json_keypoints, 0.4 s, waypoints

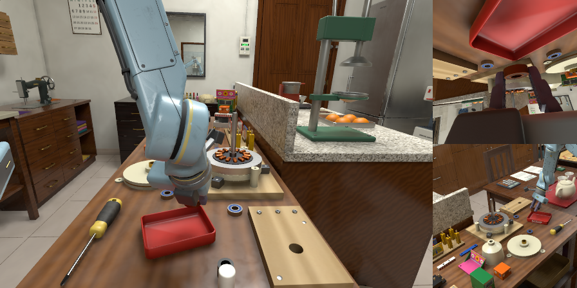R 515 -238 76, 40 37 -84, -67 74 1, 33. Base. Camera 323 -576 312, 53 79 -31, 84 -55 2
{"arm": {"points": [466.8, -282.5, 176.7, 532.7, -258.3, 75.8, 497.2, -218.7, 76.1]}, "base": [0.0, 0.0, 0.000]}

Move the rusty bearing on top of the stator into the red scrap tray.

{"arm": {"points": [457.6, -288.7, 168.9, 512.5, -252.4, 68.0, 499.2, -237.4, 68.2]}, "base": [-0.1, -0.1, 0.000]}
